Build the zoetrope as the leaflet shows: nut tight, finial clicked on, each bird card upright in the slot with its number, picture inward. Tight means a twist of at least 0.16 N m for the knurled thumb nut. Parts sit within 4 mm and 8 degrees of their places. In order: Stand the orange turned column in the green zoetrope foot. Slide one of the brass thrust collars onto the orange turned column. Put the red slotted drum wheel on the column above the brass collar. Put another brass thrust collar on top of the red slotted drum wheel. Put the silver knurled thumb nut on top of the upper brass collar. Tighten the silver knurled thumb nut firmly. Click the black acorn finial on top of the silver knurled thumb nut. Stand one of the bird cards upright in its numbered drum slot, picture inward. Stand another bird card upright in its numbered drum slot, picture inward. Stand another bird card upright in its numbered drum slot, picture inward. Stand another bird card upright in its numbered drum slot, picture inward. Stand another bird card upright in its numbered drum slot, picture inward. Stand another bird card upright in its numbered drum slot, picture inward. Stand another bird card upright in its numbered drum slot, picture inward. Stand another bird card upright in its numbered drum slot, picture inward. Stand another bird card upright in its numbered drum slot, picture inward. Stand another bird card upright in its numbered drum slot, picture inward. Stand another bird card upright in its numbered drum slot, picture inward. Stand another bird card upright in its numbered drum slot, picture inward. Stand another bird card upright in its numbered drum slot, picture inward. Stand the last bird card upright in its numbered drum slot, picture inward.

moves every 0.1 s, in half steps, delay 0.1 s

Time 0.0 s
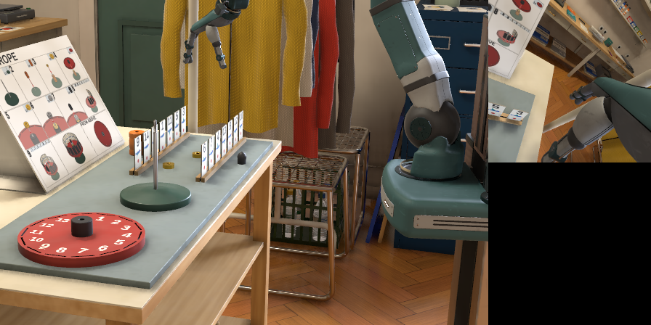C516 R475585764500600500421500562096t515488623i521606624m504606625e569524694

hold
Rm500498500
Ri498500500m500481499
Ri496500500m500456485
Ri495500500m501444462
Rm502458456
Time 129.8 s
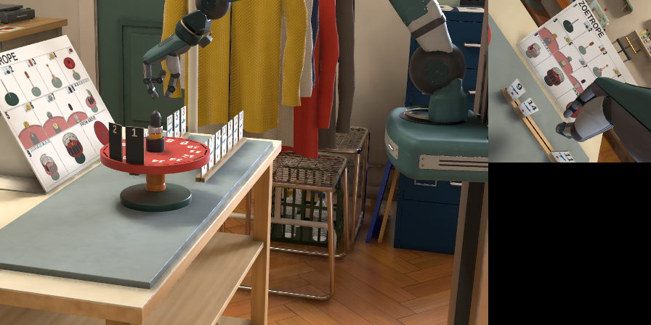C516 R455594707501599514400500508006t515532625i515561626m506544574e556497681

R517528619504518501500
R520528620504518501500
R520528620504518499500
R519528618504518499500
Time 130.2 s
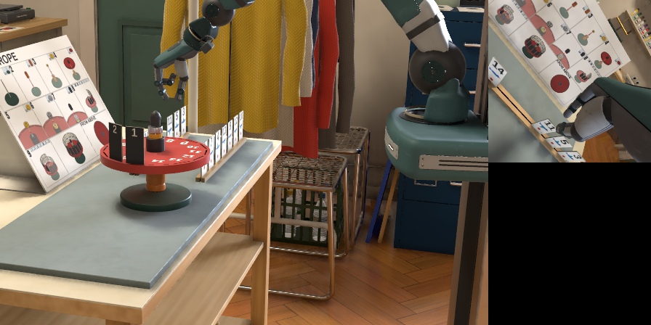C516 R458599728503599515402500519006t515532625i515561626m506544574e554499688

R518528615502516499500
R517526607503514501500
R515524582503512501500
R511520555
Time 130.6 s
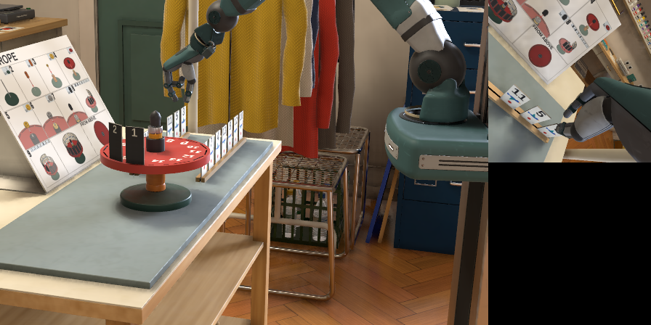C516 R462606751506599516405500531006t515532625i515561626m506544574e551506699

R506512528502502499500
R502504512
hold
hold
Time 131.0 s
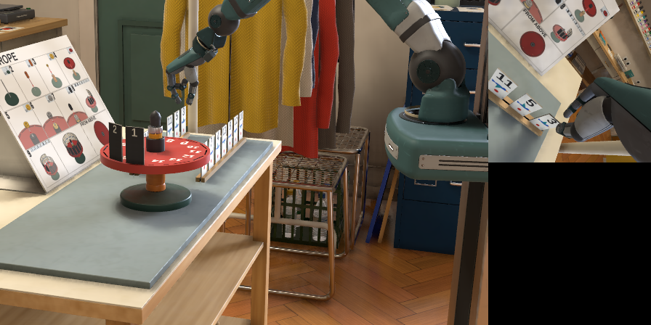C516 R462607755506598517405500532006t515532625i515561626m506544574e550507701

R500514500
R500528500
R500538500
R501534502t500507500i501494500
R500522500
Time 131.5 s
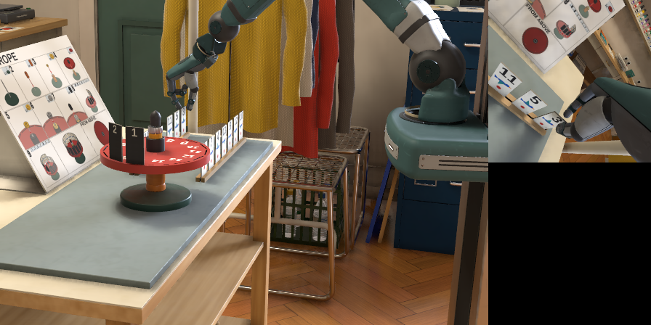C516 R462612755506598517405500532006t515532625i515561626m506544574e549509702

R500510500t500507500i501494500
Rt500507499i501494499
Rt500504499i500496499
Rt500505498i500495498m500500498
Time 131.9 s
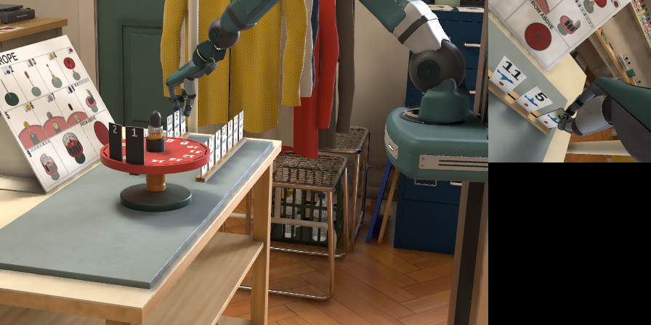C516 R462615755506598517405500532000t515540625i516555626m506544574e548510702

R500500500i501495498m500500497
Rm500500497
Rm500500497
R500498500
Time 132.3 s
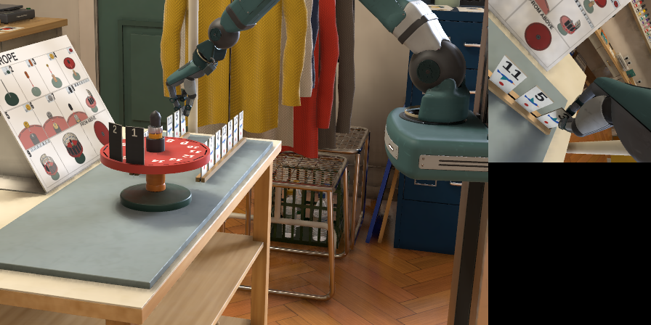C516 R462615755506598517405500532000t515540624i517554625m506544571e548510702

R500486500
R500468500
R500438500
R501414497
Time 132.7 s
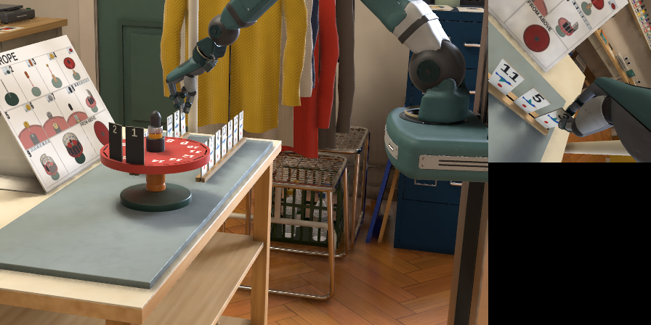C516 R462612755506598517405500532000t515540624i517554625m506544570e549509702

R498398490
R496396478498498501500
R489414451498494501500
R483436423499490503500
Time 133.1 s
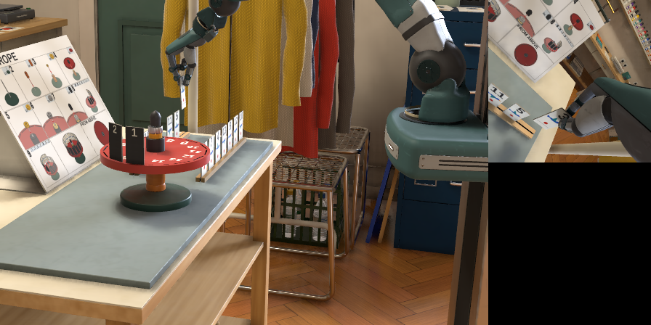C516 R462593753505598517405500532000t515540624i517554625m506544570e555502697

R477466402499486503500
R476488392496486501500
R475500390496484501500
R476502387497484503500t501505499i500496499m500500499
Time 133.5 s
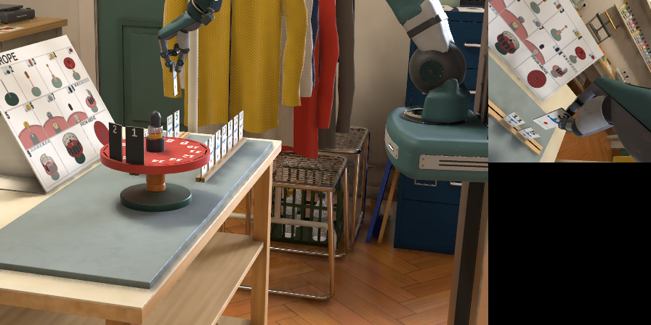C516 R458584735502599516403498523000t515540624i517554625m506544570e559497689

R476502385497484503500
R476502385497484503500
R474502386496484501500
R474500386496484501500
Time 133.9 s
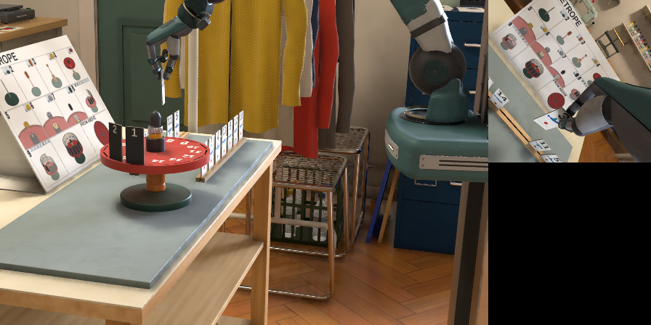C516 R453584713499599514401497512000t515541625i516554626m506544569e559495682

R475502384497484503500
R476502385497484503500
R476502385496484501500
R476502385496484501500
